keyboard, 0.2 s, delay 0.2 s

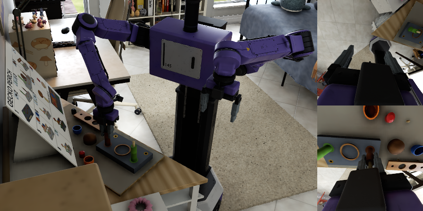R -186 905 1112, 0 100 0, -92 0 40, 24. L 221 639 913, 1 100 2, -86 0 52, 94. Base. Camera 1006, 2 56 83, 100 -3 0

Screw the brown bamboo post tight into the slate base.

R> r1 e24 x11
